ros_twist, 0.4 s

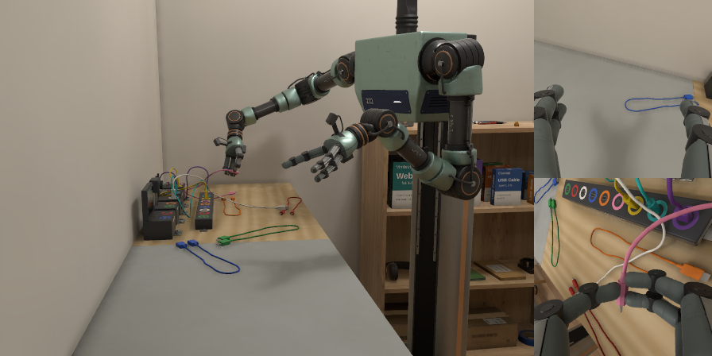R 425 -497 910, 28 59 -76, 17 -81 -56, 3, tips 0 -11 129, 12 10 130, -12 9 130. L 532 235 1035, 91 0 -41, 0 -100 0, 126, tips 0 75 145, 12 -74 147, -12 -74 147. Base. Camera 1121 1326 1228, -41 -90 -17, -91 42 -1

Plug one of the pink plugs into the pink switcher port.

right_twist: {linear: {x: 0.162, y: 0.168, z: 0.011}, angular: {x: -0.21, y: -1.23, z: -0.10}}
right_gripper: {position: 0.000}
right_thumb: {thumb_x: 0.000, thumb_y: 0.000, thumb_z: 0.000}
right_index: {index_x: 0.000, index_y: 0.000, index_z: 0.000}
right_middle: {middle_x: 0.000, middle_y: 0.000, middle_z: 0.000}
left_twist: {linear: {x: 0.000, y: 0.000, z: 0.000}, angular: {x: 0.00, y: 0.00, z: 0.00}}
left_gripper: {position: 0.126}
left_thumb: {thumb_x: 0.000, thumb_y: 0.000, thumb_z: 0.000}
left_index: {index_x: 0.000, index_y: 0.000, index_z: 0.000}
left_middle: {middle_x: 0.000, middle_y: 0.000, middle_z: 0.000}
cmd_vel: {linear: {x: 0.000, y: 0.000}, angular: {z: 0.000}}
